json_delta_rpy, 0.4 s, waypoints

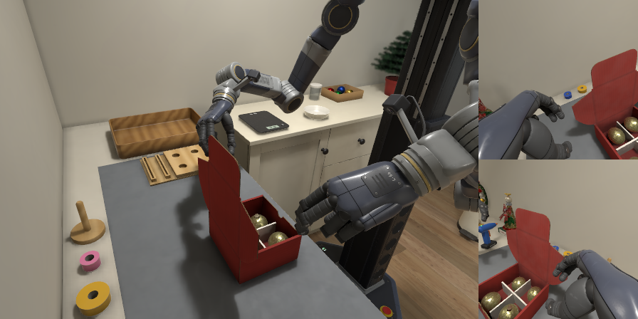R 535 -69 189, 1 58 -81, 93 29 22, 38, tips 15 22 124, 24 75 126, 6 75 125, -10 40 66, -21 39 59. L 536 266 237, 17 -39 -91, -98 4 -20, 40, tips 15 -18 124, 24 -71 125, 6 -75 125, -10 -40 66, -22 -39 60. Base. Camera 812 503 545, -42 -75 -51, -88 48 3

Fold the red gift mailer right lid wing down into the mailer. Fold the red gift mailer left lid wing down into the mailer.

{"right": {"position": {"x": 27.6, "y": -9.5, "z": 15.0}, "rotation": {"roll": 8.8, "pitch": 7.1, "yaw": -11.2}, "grip": 0.30, "thumb": {"thumb_x": 0.2, "thumb_y": 2.2, "thumb_z": -0.1}, "index": {"index_x": 0.0, "index_y": -8.2, "index_z": -0.1}, "middle": {"middle_x": 0.0, "middle_y": -6.6, "middle_z": -0.1}, "ring": {"ring_x": 0.0, "ring_y": 0.6, "ring_z": -0.8}, "little": {"little_x": 0.6, "little_y": 0.3, "little_z": 0.0}}, "left": {"position": {"x": 28.4, "y": -7.6, "z": -5.9}, "rotation": {"roll": -14.6, "pitch": 4.4, "yaw": 4.1}, "grip": 0.25, "thumb": {"thumb_x": 0.0, "thumb_y": -9.0, "thumb_z": 0.0}, "index": {"index_x": 0.0, "index_y": 5.8, "index_z": 0.0}, "middle": {"middle_x": 0.0, "middle_y": 9.4, "middle_z": 0.1}, "ring": {"ring_x": -0.2, "ring_y": 0.2, "ring_z": 0.6}, "little": {"little_x": 0.2, "little_y": 0.0, "little_z": -0.1}}, "base": {"forward": 0.1, "left": -0.1, "turn_left": 0.0}}
